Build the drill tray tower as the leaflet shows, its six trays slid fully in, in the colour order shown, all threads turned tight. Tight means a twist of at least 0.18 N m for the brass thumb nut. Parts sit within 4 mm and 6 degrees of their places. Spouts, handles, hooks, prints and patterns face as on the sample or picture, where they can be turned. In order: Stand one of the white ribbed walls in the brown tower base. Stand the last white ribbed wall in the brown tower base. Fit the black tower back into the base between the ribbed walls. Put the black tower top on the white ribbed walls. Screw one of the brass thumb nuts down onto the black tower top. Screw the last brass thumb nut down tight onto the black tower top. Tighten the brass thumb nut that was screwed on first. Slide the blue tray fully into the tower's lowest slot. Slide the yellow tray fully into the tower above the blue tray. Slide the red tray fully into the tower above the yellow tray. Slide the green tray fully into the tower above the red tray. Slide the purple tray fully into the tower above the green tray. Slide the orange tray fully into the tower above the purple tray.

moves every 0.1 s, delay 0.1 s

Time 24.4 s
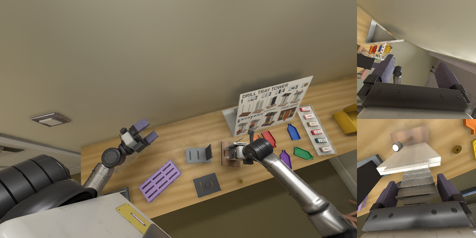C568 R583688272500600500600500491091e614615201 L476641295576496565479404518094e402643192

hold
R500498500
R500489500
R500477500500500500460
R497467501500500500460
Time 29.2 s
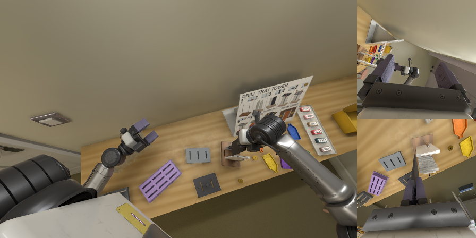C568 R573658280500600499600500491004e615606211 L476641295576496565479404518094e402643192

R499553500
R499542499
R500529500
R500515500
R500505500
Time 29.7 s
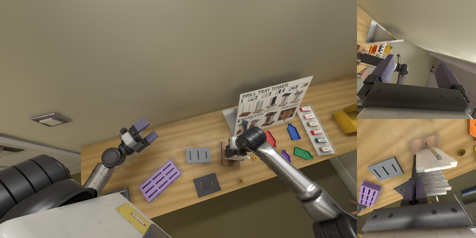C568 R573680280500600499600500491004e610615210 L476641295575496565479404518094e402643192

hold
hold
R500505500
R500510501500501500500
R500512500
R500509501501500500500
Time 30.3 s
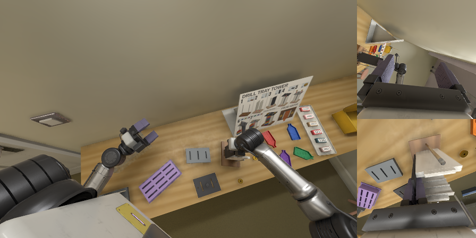C568 R573683280500600499600500490004e609617210 L476641295576496565479404518094e402643192

R501508501
R500507500
R500504500
hold
hold
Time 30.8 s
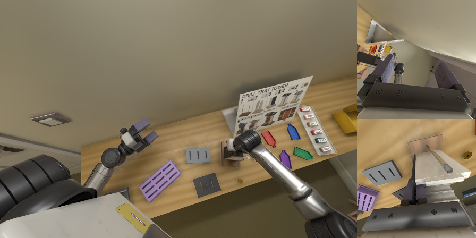C568 R573686280500600500600500490004e609618210 L476641295576496565479404518094e402643192

R500501500500500500510
R500501500500500500507
hold
hold
R500494500
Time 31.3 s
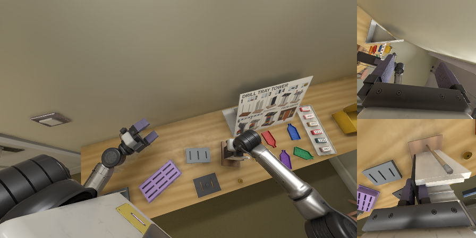C568 R573687280500600500600500490011e609618210 L476641295576496565479404518094e402643192

R500483500
R500471500
R500463500
R501464490504500499503e516482487
R501472472511500499500e521485466
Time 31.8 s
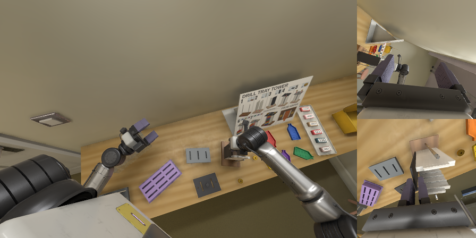C568 R573672279500600502600500490011e613612208 L476641295576496565479404518094e402643192

R502486457515500499500
R501498452517500498500
R500515462515500499500
R500534477509500500500
R500541494
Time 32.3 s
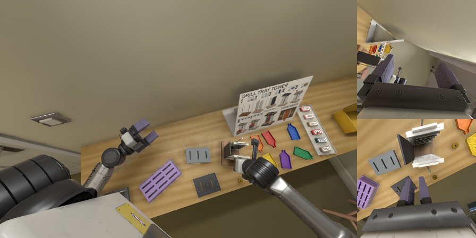C568 R573675260502596527600500490014e619612183 L476641294576496565479404518094e402643192

R500534506
R501520510
R502508510
R501502509
R501500508
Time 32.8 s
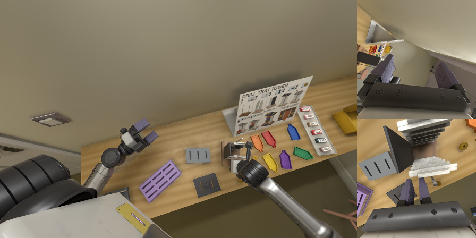C568 R574685264502596527600501490014e616617186 L476641295575496565479404518094e402643192

R501499508
R501499507
R500500505
R500500502
hold
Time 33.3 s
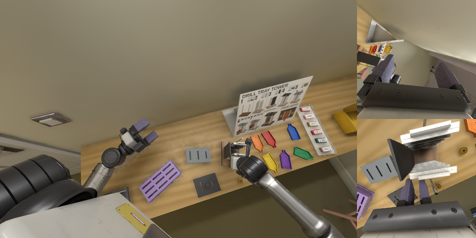C568 R574685267502596527600501490014e616618188 L476641295575496565479404518094e402643192

hold
R499500490
R498497482e505494487
R498483481500500499500
R498468491
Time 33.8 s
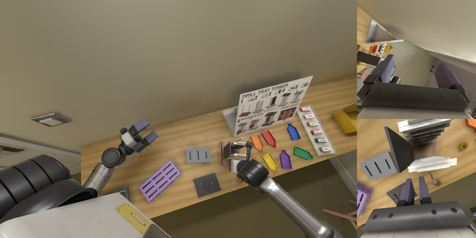C568 R573682261503596527600500490014e618615185 L476641294576496565479404518094e402643192

R493464507496500496500
R486471521490501492500
R479489535486502489500
R476508539485502488500
R477523535485502488500e464512567
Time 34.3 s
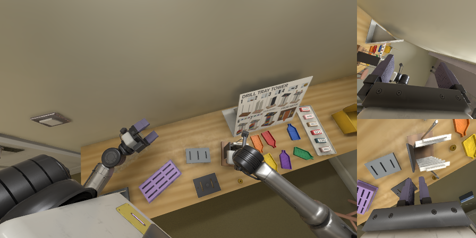C568 R566673272517598511598484490014e612616207 L476642295575496566479404518094e402643192

R482529529487501490500
R494528519492501493500
R503523508
R509513501499500499500
R510504500
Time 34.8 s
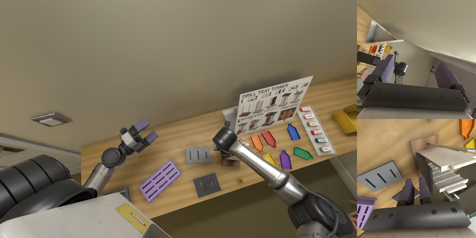C568 R563685281527596497596473491014e601620221 L476642295575496565479404518094e402643192

R509500500
R508500499
R507500499
R506500500
R504500500
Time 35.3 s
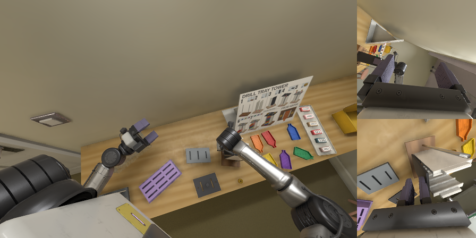C568 R567685281527596497596473491014e603619219 L476641295576496565479404518094e402643192

hold
hold
hold
hold
hold
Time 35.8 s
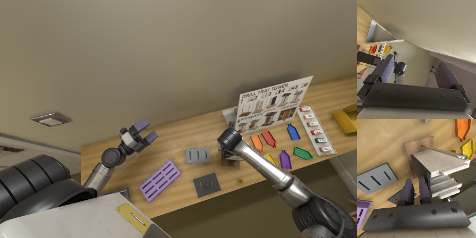C568 R568685281527596497596473491014e603619219 L476641295576496565479404518094e402643192

R489499500
R480497500500500500528
R477485495500498501500
R483477487500497503500
R486491473500493505500
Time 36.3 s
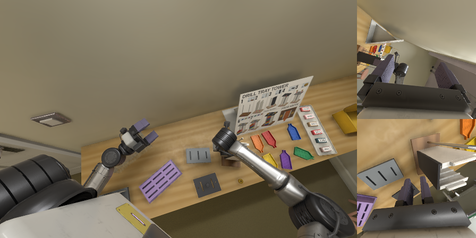C568 R560680278526597498596474493028e602619220 L476641295576496565479404518094e402643192

R484515460500490507500
R482531453500489508500
R483533454500489508500
R483533456499489508500
R483533456499489508500
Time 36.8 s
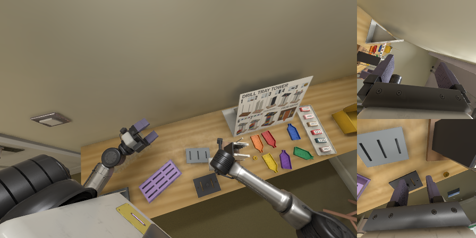C568 R551692257513599502598487512042e606625205 L476641295576496565479404518094e402643192

R483533456499490508500
R485531459498490508500e501509476
R488524467498492506500
R492516477499494504500
R495509487
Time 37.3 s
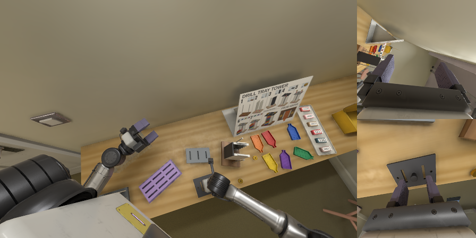C568 R544706238501600500596499528042e606630194 L476641295576496565479404518094e402643192

R498503495500499501500
hold
hold
R500511501
R500521501
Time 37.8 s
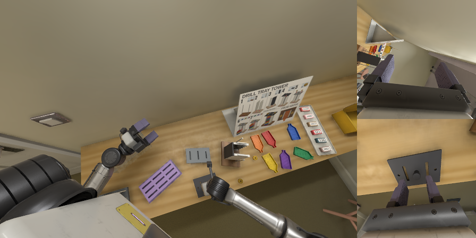C568 R544708237500600500596500528042e605631193 L476641295576496565479404518094e402643192

R500525501
R501522501500500500460
R501514500500500500460
R500506500500500500460
R500501500
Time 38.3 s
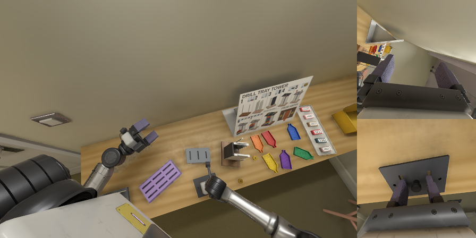C568 R544717237500600500596500528040e602634193 L476641295575496565479404518094e402643192

R500501500500500500460
hold
R500500500
hold
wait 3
R502489502500499500500
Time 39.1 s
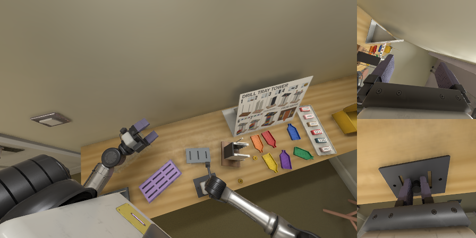C568 R544717237500600500596500528020e602634193 L476641295576496565479404518094e402643192

R504477504500496500500
R510464510500492500500e516478509
R513457514500489500500e519472512
R517452518500487500500e520469513
R517452519500485500500e519469512
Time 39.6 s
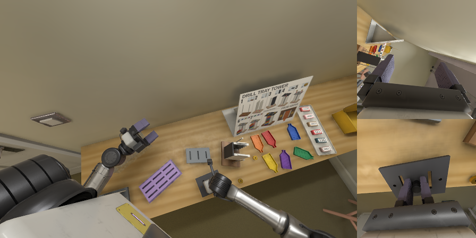C568 R548702241500600500592500540020e610624197 L476642295576496565479404518094e402643192

R517453519500484500500e518467512
R518453519500485500500
R519454520499484500500
R521456522499483500500
R524462527500479500500
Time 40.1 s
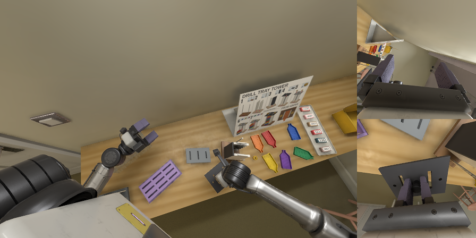C568 R557677251500600500576500564020e618606202 L476641295576496565479404518094e402643192

R529471531500475500500
R533483536500471500500
R536493539500469500500
R535499537501470500500
R532502534501473500500e497489515
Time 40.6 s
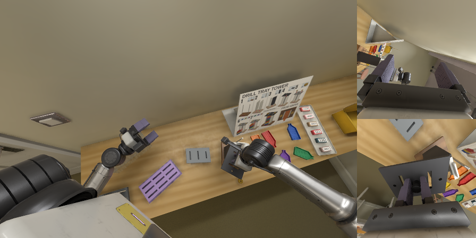C568 R574667269500600499538501593020e620595208 L476641295575496565479404518094e402643192

R525503526500478499500
R517503519500484499500
R509502509501491500500
hold
R500500500500500500500
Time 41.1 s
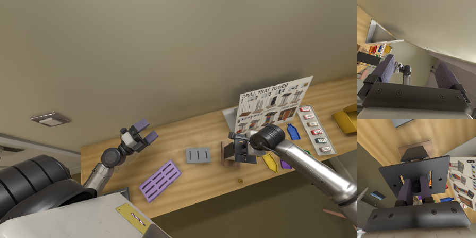C568 R583669279500600500509500600020e619593212 L476641295575496565479404518094e402643192

hold
R500501500
R500504500
R500508500499500500500
R499510500
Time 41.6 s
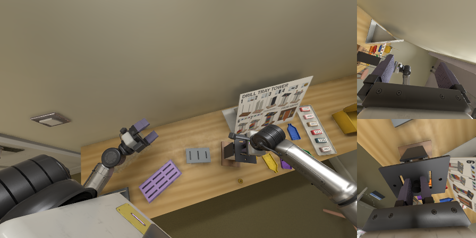C568 R583670279500600500509500600020e619594212 L476641295576496565479404518094e402643192

R500510500
R500509500
R500509500
R500508500
R500508500
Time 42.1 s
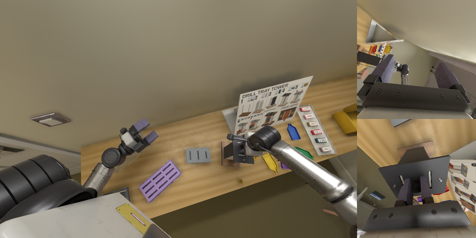C568 R583674279500600498509502600020e617596213 L476641295576496565479404518094e402643192

R500508500
R500506499
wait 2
R500502498
R500500498
R500497499
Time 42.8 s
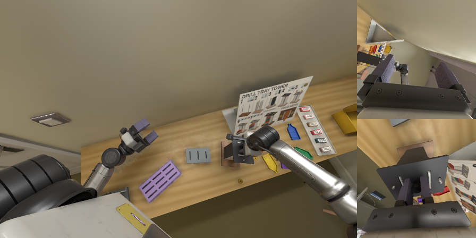C568 R583676279500600498509502600020e617597213 L476641295576496565479404518094e402643192

R500495499
R500495499
hold
hold
hold
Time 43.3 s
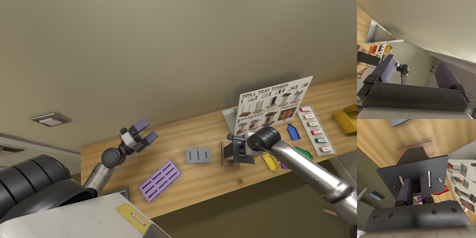C568 R583674279500600499509501600020e618596213 L476641295576496565479404518094e402643192

R500500499502500500500
R500501499504500499500
R500502499505499499500
R500503500504499500500
R500505500503500500500
R500506500
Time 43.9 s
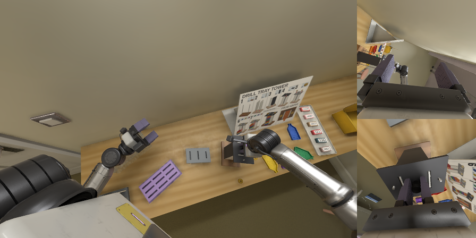C568 R583675279501600506508494599020e619597210 L476641295576496565479404518094e402643192

R500504500
hold
hold
R500503499500500500515
hold
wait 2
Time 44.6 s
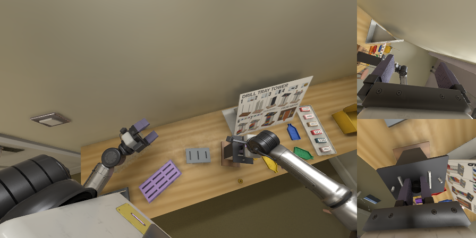C568 R583676279501600507509493599021e618598210 L476641295576496565479404518094e402643192

R500501500
hold
R500498500
R501488500500499500500
R504479500500496500511
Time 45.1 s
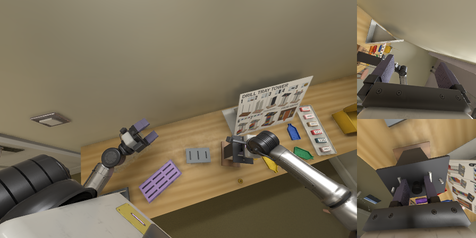C568 R583676279501600507509493599035e619597210 L476641295576496565479404518094e402643192

R518479498499484500500
R532486494498470500500
R542494493497462499500
R544501493497460499500
R543511493498459499500
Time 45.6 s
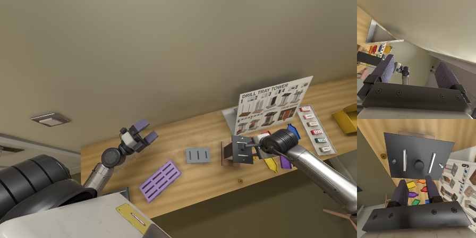C568 R597669277499600504466496594046e623590204 L476641295576496565479404518094e402643192

R542520493498460499500
R537532494498465499500e497509502
R530541495499471499500
R522548496499479499500
R515552497499486499500
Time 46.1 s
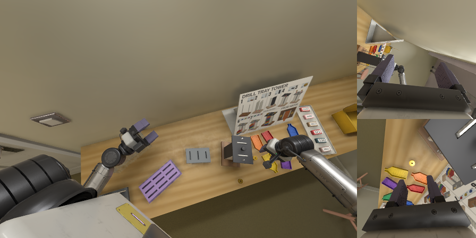C568 R616684274499600500418499557046e621597205 L476642295575496565479404518094e402643192

R507552499500492499500
R503550499
R500540500
R499529500
R499515501
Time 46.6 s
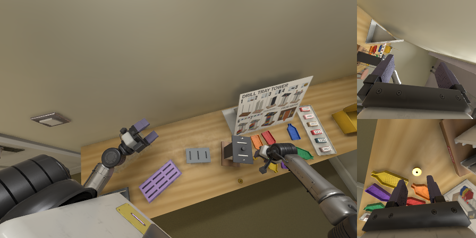C568 R619708274500600500413500549046e613611211 L476642295575496565479404518094e402643192

hold
hold
R501499500500499500500
hold
hold
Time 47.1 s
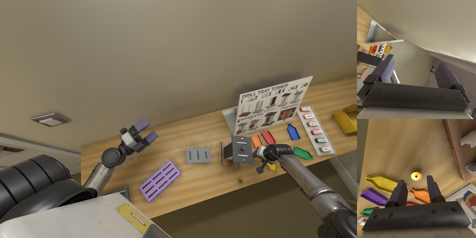C568 R619710273500600500412500548046e612612211 L476642295576496565479404518094e402643192

R500509500
R499517500
R498521499
R499518500500500500460
R501512500500500499460
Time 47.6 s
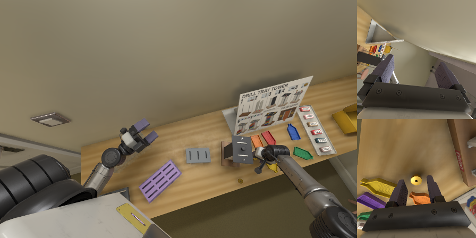C568 R619717273500600500412500548046e608617213 L476642295575496565479404518094e402643192

R500506500500500500460
R501501500500500500460
R501500500500500500465
R500500500
hold
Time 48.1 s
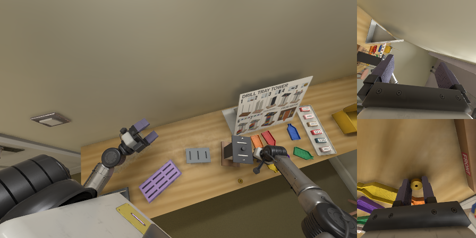C568 R619719274500600500412500548026e606618214 L476642295576496565479404518094e402643192

hold
hold
R499489500
R498476501500499500500
R497462503500497500500
R494455504500496500500
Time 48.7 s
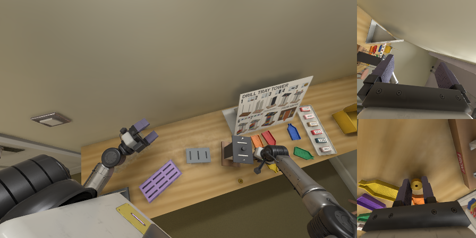C568 R619713274500600500412500547025e612612211 L476642295576496565479404518094e402643192

R491450505500494500500
R489449506500493500500e517466494
R486449508500491501500e514466496
R484450509500489501500
R480453511499486500500
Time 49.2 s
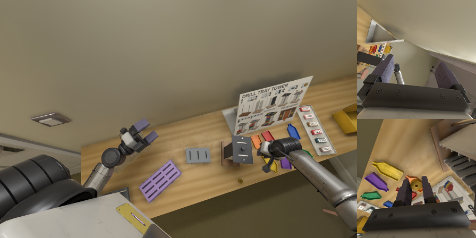C568 R613687277500600501407500536025e620595208 L476641295576496565479404518094e402643192

R474457515499483500500
R466466519500479500500
R461476522500475501500
R459489523500473500500
R460499522500474500500
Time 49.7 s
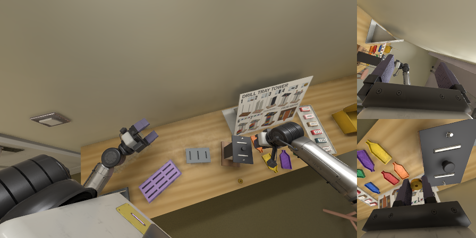C568 R597669285500600500400500500025e618587217 L476641295575496565479404518094e402643192

R468505517500479500500
R478506512500486500500
R490503506500493500500
R496501502
hold
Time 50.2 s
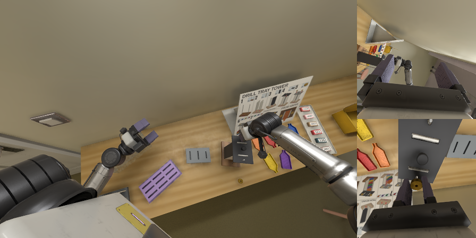C568 R585670292500600500404500472025e613589224 L476641295575496565479404518094e402643192

hold
R501504500
R501507500
R500508500
R500507501
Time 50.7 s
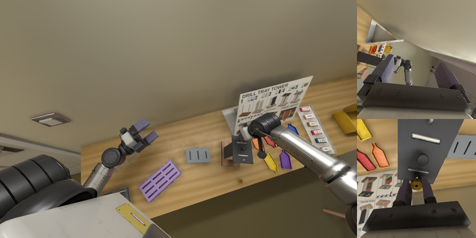C568 R585672292500600500404500473025e613590224 L476641295576496565479404518094e402643192

R500507501
R500506500
hold
hold
R500502500500523500500
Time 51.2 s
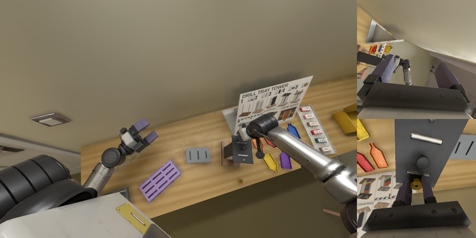C568 R585675292500600500404500473025e612592225 L476641295576496565479404518094e402643192

R500502500500546500500
R500502500500557500500e500504498
R500502500500558500500
R500502500500559500500
R500502500500559500500
